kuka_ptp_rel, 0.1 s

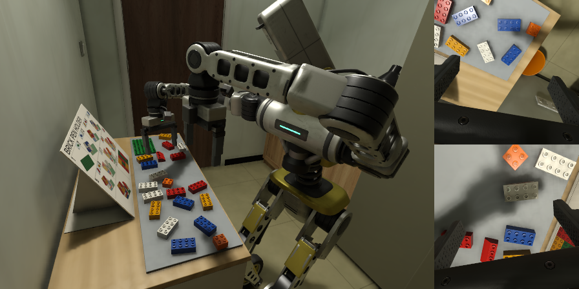R joints 82 81 -71 111 -80 97 -71, 368 -358 932, -1 14 -99, 98 21 2, 110. L joints 122 6 -93 79 -59 96 -107, 403 -34 1075, 0 0 -100, 0 100 0, 110. Torso joints 333. Base. Camera 677 380 1331, -55 -71 -43, -81 59 6

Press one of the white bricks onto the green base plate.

R: PTP_REL {A1 0.34, A2 -1.88, A3 -1.76, A4 -0.08, A5 -2.28, A6 -0.33, A7 3.01}
L: PTP_REL {A1 -0.35, A2 0.15, A3 -0.24, A4 0.46, A5 -0.25, A6 -0.47, A7 0.12}
SET_torso({t1 3.8})
